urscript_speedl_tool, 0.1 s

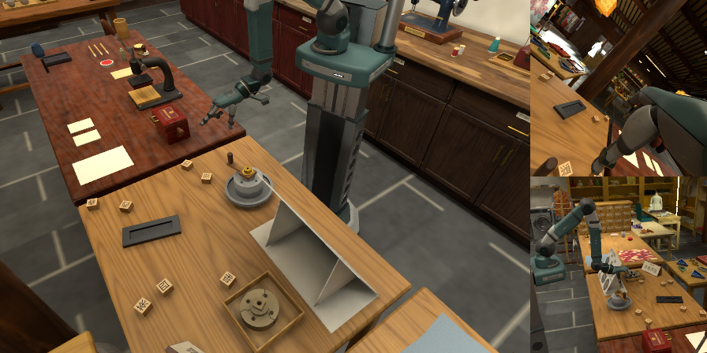R -180 691 977, -40 89 -24, -76 -47 -45, 72, tips 15 -12 123, 15 105 124, 6 43 74. Base. Camera 958, -1 70 72, 100 1 0

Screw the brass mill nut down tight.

halt
